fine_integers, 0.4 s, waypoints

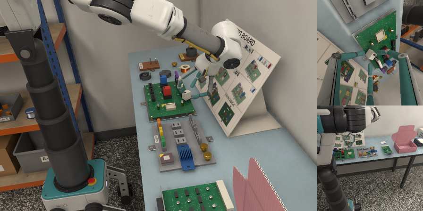R 570 -132 57, -30 45 -84, -47 70 55, 46, tips 0 -27 199, 26 15 199, -26 15 200. Base. Camera 388 -1090 616, 5 84 -53, 99 -12 -9
56982,-13250,5703,8347,-27407,-8137,4553,0,-2673,19928,2636,1536,19938,-2611,1528,19952,0,0,0

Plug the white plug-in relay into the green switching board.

56687,-12884,6771,15504,-26339,-6136,4111,0,-2630,19927,2305,1360,19938,-2312,1328,19952,1,-8,1
